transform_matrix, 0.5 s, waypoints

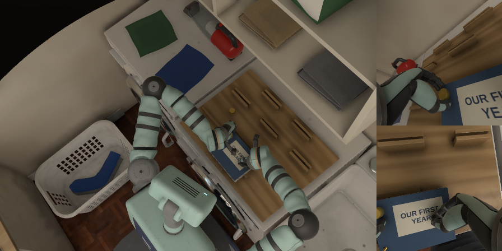R 424 90 911, -41 67 -62, 32 -53 -79, 0, tips 13 32 103, 18 41 105, 4 36 103. L 465 208 912, 0 0 -100, -90 -45 0, 31, tips 13 -17 104, 20 -61 105, 5 -61 105. Base. Camera 144 -269 2485, 13 36 -92, 78 -61 -13
right matrix: 0.853 0.320 -0.411 0.424 0.521 -0.529 0.670 0.090 -0.003 -0.786 -0.618 0.911; gripper: 0.000; thumb: 0.013 0.032 0.103; index: 0.018 0.041 0.105; middle: 0.004 0.036 0.103
left matrix: 0.446 -0.895 0.003 0.465 -0.895 -0.446 -0.001 0.208 0.002 -0.002 -1.000 0.912; gripper: 0.031; thumb: 0.013 -0.017 0.104; index: 0.020 -0.061 0.105; middle: 0.005 -0.061 0.105
base: 0.000 0.000 0.000

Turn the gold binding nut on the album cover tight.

right matrix: 0.853 0.318 -0.413 0.424 0.521 -0.524 0.674 0.091 -0.002 -0.790 -0.613 0.909; thumb: 0.014 0.037 0.103; index: 0.017 0.039 0.104; middle: 0.004 0.040 0.105
left matrix: 0.491 -0.871 0.003 0.465 -0.871 -0.491 -0.001 0.208 0.002 -0.002 -1.000 0.912; gripper: 0.016; thumb: 0.013 -0.025 0.105; index: 0.020 -0.051 0.106; middle: 0.005 -0.052 0.105
